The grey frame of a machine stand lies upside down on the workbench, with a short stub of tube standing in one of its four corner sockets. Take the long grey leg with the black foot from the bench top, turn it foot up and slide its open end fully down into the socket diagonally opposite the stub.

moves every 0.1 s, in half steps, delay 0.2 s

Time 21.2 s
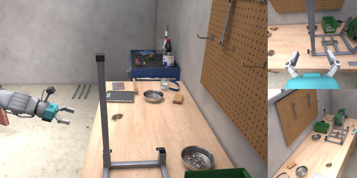C525 R443612426594535506507500400070e373595431

hold
R500500500
hold
hold
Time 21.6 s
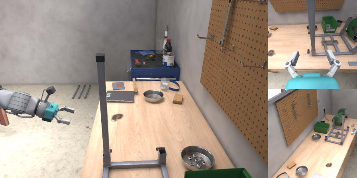C525 R443612426594535506507500400070e373595431

hold
hold
hold
hold
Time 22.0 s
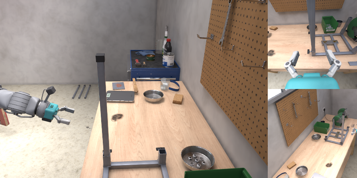C525 R443612426594535506507500400070e373595431

hold
hold
hold
hold
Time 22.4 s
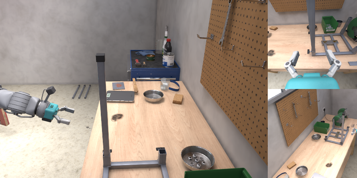C525 R443612426594535506507500400070e373595431

hold
hold
hold
hold
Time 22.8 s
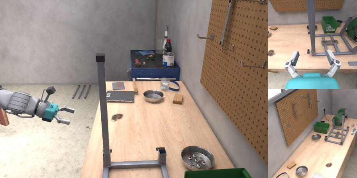C525 R443612426594535506507500400070e373595431

hold
hold
hold
hold
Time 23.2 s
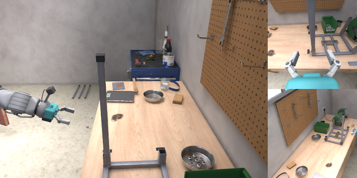C525 R443612426594535506507500400070e373595431

hold
hold
hold
hold
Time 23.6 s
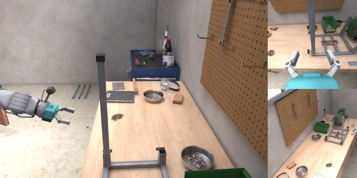C525 R443612426594535506507500400070e373595431

hold
hold
hold
hold
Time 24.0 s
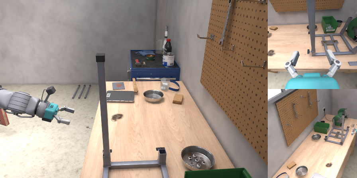C525 R443612426594535506507500400070e373595431

done
